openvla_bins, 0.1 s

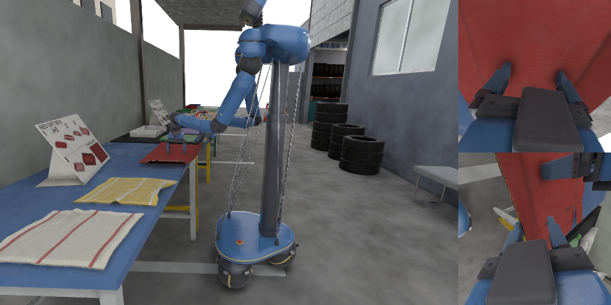R -202 -55 1650, -65 73 22, -76 -64 -15, 52. L -341 -3 1583, -3 96 26, 100 3 -1, 93. Base. Camera 1232, 3 -97 -26

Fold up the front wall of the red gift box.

125 126 128 128 128 128 136 128 128 128 128 128 128 255 128 128 128
